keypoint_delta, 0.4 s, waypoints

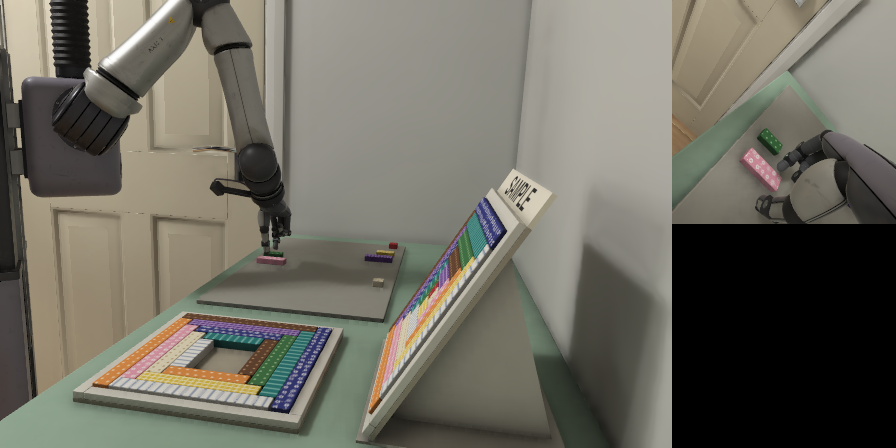R -123 253 1041, -1 100 -1, 29 2 96, 19, tips 12 17 105, 13 61 105, 5 36 63, -8 34 55. Base. Camera 302, 1 19 98, 100 -3 0

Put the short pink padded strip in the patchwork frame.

R496504521507502507499500500t500500500i500500500m500500499r500500500 B500500500
